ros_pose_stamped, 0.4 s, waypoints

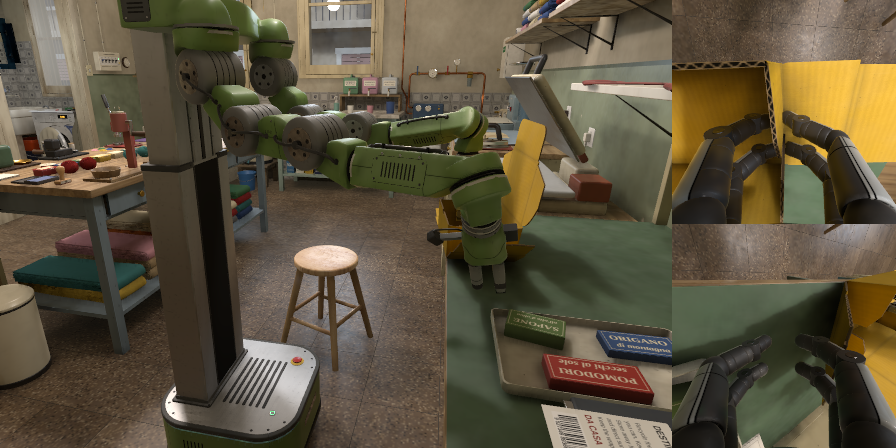R 679 -333 874, 21 56 -81, -6 83 56, 25, tips 18 -21 147, 18 20 147, -18 21 147, -18 -28 147. L 670 72 848, 6 -3 -100, -1 100 -3, 0, tips 19 3 145, 18 -10 139, -18 -7 139, -18 7 140. Base. Camera 558 -1094 1218, -20 92 -33, 98 21 0
right_pose: {position: {x: 0.6795, y: -0.3330, z: 0.8735}, orientation: {x: 0.003, y: 0.950, z: 0.293, w: 0.108}}
right_gripper: {position: 0.0251}
right_thumb: {thumb_x: 0.0184, thumb_y: -0.0209, thumb_z: 0.1467}
right_index: {index_x: 0.0184, index_y: 0.0203, index_z: 0.1468}
right_middle: {middle_x: -0.0184, middle_y: 0.0206, middle_z: 0.1468}
right_ring: {ring_x: -0.0184, ring_y: -0.0279, ring_z: 0.1467}
left_pose: {position: {x: 0.6697, y: 0.0719, z: 0.8481}, orientation: {x: -0.008, y: 0.999, z: -0.015, w: 0.028}}
left_gripper: {position: 0.0000}
left_thumb: {thumb_x: 0.0192, thumb_y: 0.0031, thumb_z: 0.1446}
left_index: {index_x: 0.0184, index_y: -0.0103, index_z: 0.1392}
left_middle: {middle_x: -0.0184, middle_y: -0.0066, middle_z: 0.1392}
left_ring: {ring_x: -0.0184, ring_y: 0.0071, ring_z: 0.1396}
base: {forward: 0.0000, left: 0.0000, turn_left: 0.000}

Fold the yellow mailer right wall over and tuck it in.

right_pose: {position: {x: 0.6900, y: -0.3329, z: 0.8747}, orientation: {x: 0.006, y: 0.951, z: 0.294, w: 0.093}}
right_gripper: {position: 0.0257}
right_thumb: {thumb_x: 0.0184, thumb_y: -0.0210, thumb_z: 0.1463}
right_index: {index_x: 0.0184, index_y: 0.0209, index_z: 0.1463}
right_middle: {middle_x: -0.0184, middle_y: 0.0205, middle_z: 0.1466}
right_ring: {ring_x: -0.0184, ring_y: -0.0205, ring_z: 0.1465}
left_pose: {position: {x: 0.6694, y: 0.0724, z: 0.8471}, orientation: {x: -0.008, y: 0.999, z: -0.016, w: 0.026}}
left_thumb: {thumb_x: 0.0193, thumb_y: -0.0128, thumb_z: 0.1354}
left_index: {index_x: 0.0184, index_y: 0.0049, index_z: 0.1320}
left_middle: {middle_x: -0.0184, middle_y: 0.0053, middle_z: 0.1323}
left_ring: {ring_x: -0.0184, ring_y: -0.0052, ring_z: 0.1327}
base: {forward: 0.0004, left: -0.0001, turn_left: 0.000}
